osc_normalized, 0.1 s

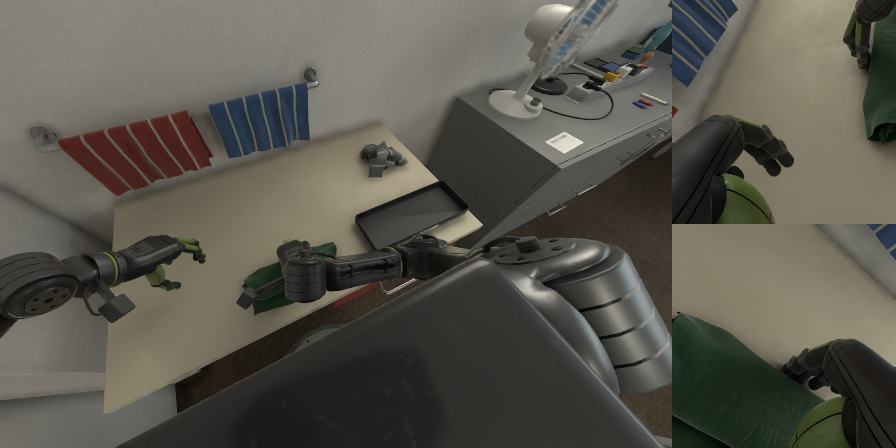R 320 -24 795, -1 0 -100, 100 -1 -1, 96, tips 15 -8 124, 21 102 125, 4 103 125, -12 103 122, -28 102 104. L 391 191 871, 1 0 -100, -64 77 -1, 52, tips 15 -13 124, 23 -81 126, 7 -80 125, -10 -40 66, -21 -39 59. Base. Head -26 57. Camera 84 -29 1348, 49 -24 -84, -44 -90 0

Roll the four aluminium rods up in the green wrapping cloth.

[0.000, 0.000, 0.000, 0.000, 0.000, 0.000, -0.85, 0.001, 0.034, 0.000, 0.000, -0.038, 0.000, 0.000, -0.035, -0.002, 0.000, -0.031, 0.000, -0.001, -0.009, 0.003, 0.000, 0.000, 0.000, 0.000, 0.000, 0.000, -0.09, 0.000, 0.000, 0.000, 0.000, 0.000, 0.000, 0.000, 0.000, 0.000, 0.000, 0.000, 0.000, 0.000, 0.000, 0.000, 0.000, 0.000, 0.000, 0.000, 0.000]
